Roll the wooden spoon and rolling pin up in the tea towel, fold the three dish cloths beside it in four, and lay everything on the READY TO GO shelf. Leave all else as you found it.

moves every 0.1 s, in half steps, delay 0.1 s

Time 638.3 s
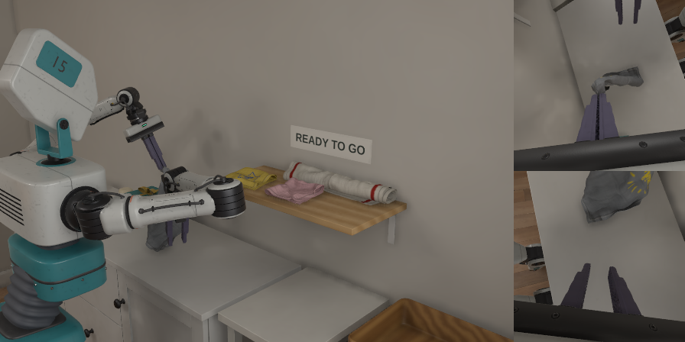C517 R433675643489591540593495537034e480606552 L416630698538592496422530445002e322599710

hold
hold
hold
hold
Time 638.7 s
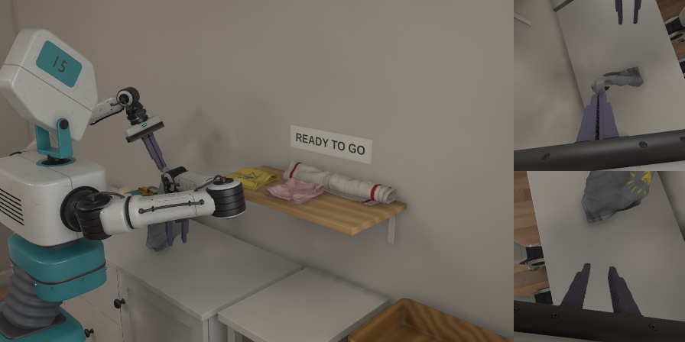C517 R433675643489591540593495537034e480606552 L416630698538592496422530445002e322599710

hold
L503488499501494498500
L505472496499488497500
L505452491500482496500
L506436490500476496500
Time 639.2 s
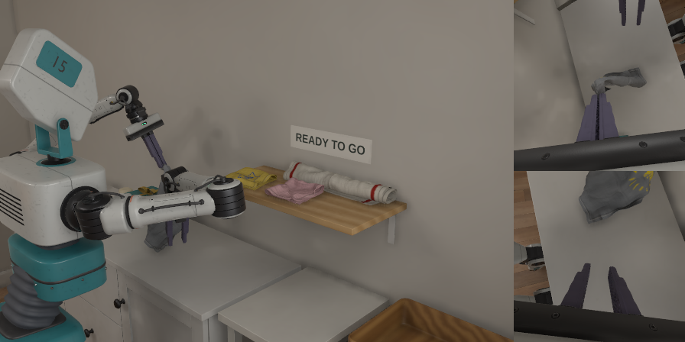C517 R433675643489591540593495537034e480606552 L416627697539592497425531441002e322597710

L506428490500470496500
L507426488500468493500
L507434488500466493500
L509450489498466492500
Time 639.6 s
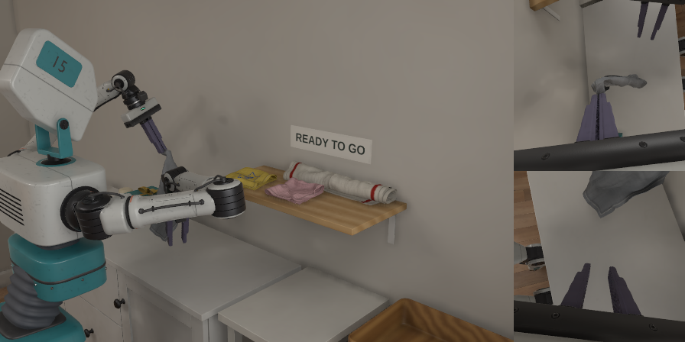C517 R433675643489591540593495537034e480606552 L417612695543590506440533427002e325589707

L508470491495466493500
L508486491490466494500e506480490
L506492490487468495500e503482490
L506494490487470495500
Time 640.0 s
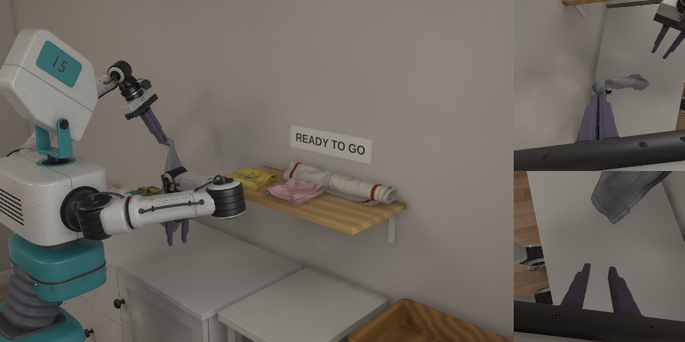C517 R433675643489591540593495537034e480606552 L419605693545588514463532413002e327583704

L506494490485470494500
L506494490484468496500
L505494491484468496500
L505496491485468494500
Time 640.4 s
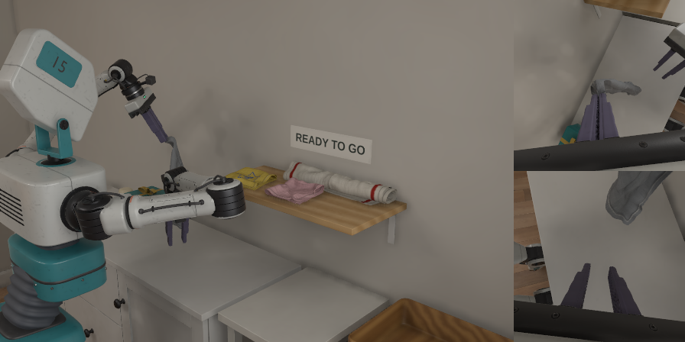C517 R433675643489591540593495537034e480606552 L420603690544588515486523404002e329581703

L507496492485468494500
L507496492487468495500
L505496491487470495500
L505496491485470494500
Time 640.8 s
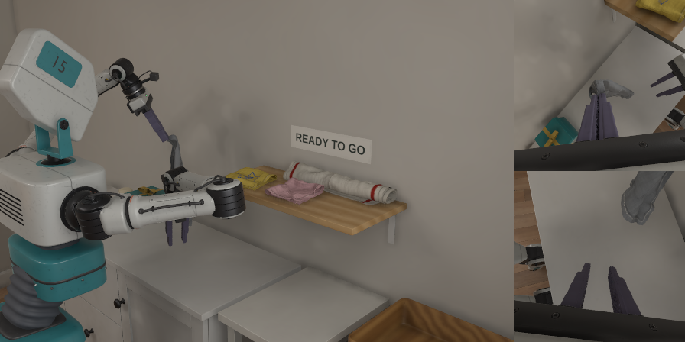C517 R433675643489591540593495537034e480606552 L422602689544588516511512401002e330579701

L505498491484468496500
L505498491484468496500
L505498491487468495500
L504498493487468495500
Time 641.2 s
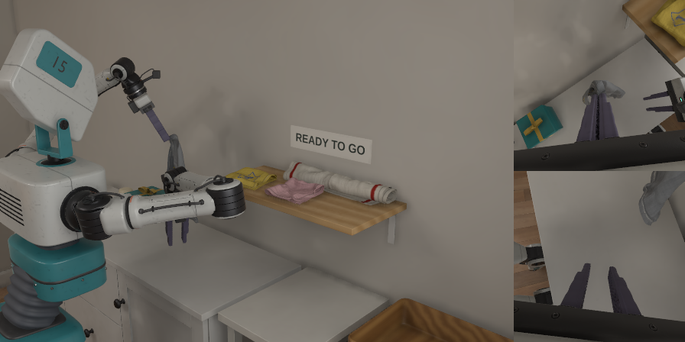C517 R433675643489591540593495537034e480606552 L423602687544588516534500406002e331577700

L504500493485470494500
L507500492485470494500
L505500491484468496500
L505500491484468496500
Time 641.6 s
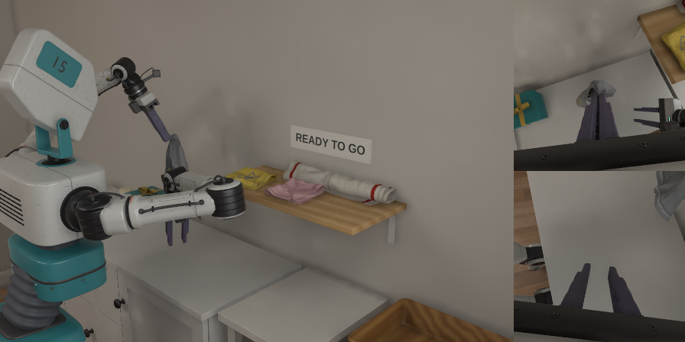C517 R433675643489591540593495537034e480606552 L424602685544588517555489417002e332576699

L505500491485470494500
L505500491483470493500
L505500491483470493500
L505500491484470496500
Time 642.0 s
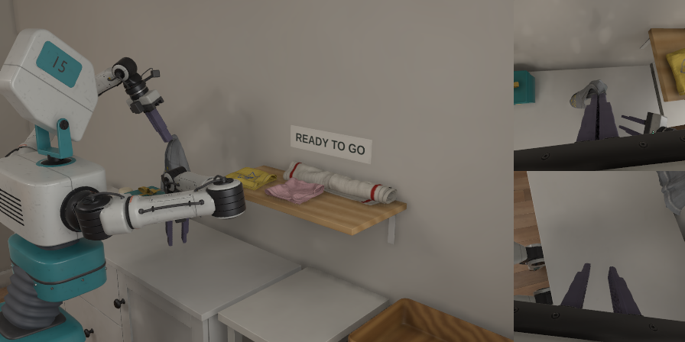C517 R433675643489591540593495537034e480606552 L425602683543589516572477435002e333575698

L505500491484470496500e500488493
L505500491485468494500
L504500493483468493500
L504500493482470495500
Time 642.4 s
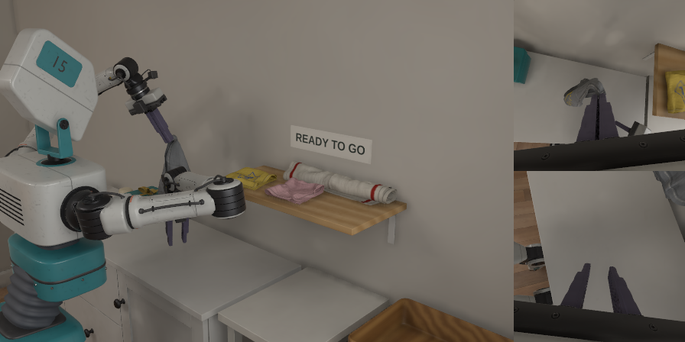C517 R433675643489591540593495537034e480606552 L426602681543589516584467457002e334573697

L504502493482470495500
L505502491485470494500
L505502491485470494500
L505500491484470496500
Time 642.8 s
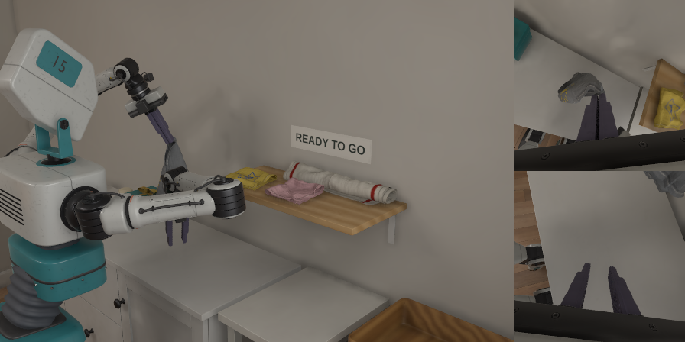C517 R433675643489591540593495537034e480606552 L427602680544589515589459482002e334573697

L504502493482470495500
L504502493485470494500
L504502493487472495500
L504502493489476496500
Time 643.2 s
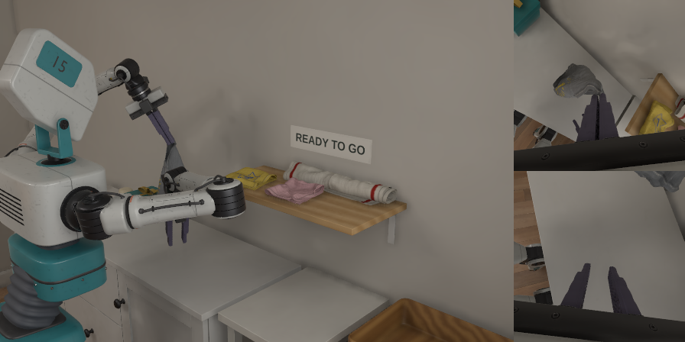C517 R433675643489591540593495537034e480606552 L428602678544589514589455508002e334572696

L502502497490482497500
L499502497492488498500
hold
hold
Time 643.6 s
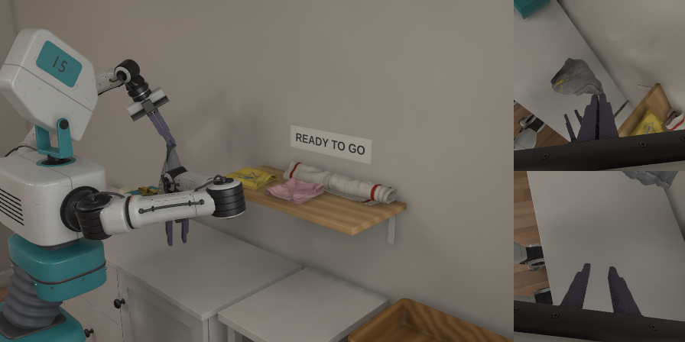C517 R433675643489591540593495537034e480606552 L428603677544589514585454524002e334571696

L500500500500500500500
hold
hold
hold
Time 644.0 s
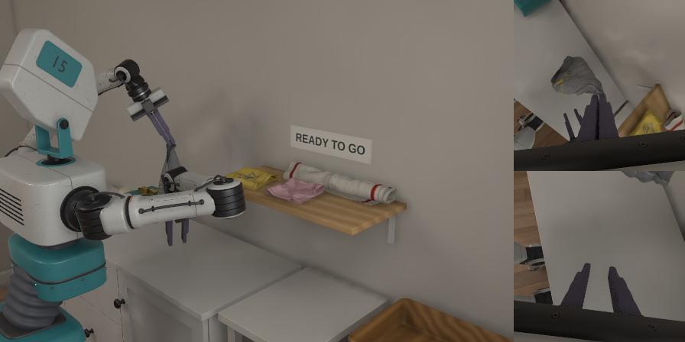C517 R433675643489591540593495537034e480606552 L428603677544589513585454524002e334571696

hold
hold
hold
hold
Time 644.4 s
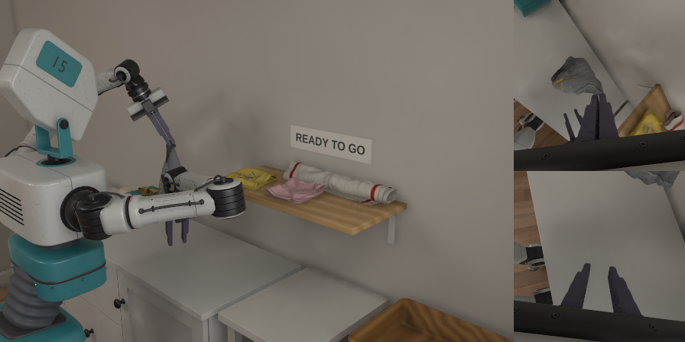C517 R433675643489591540593495537034e480606552 L428603677544589513585454524002e334571696

hold
hold
hold
hold
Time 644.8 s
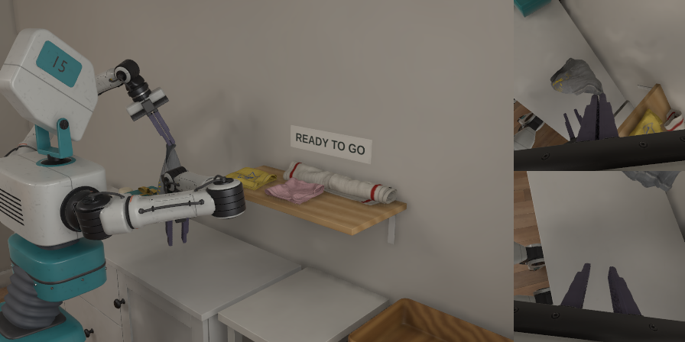C517 R433675643489591540593495537034e480606552 L428603677544589513585454524002e334571696

hold
hold
hold
hold
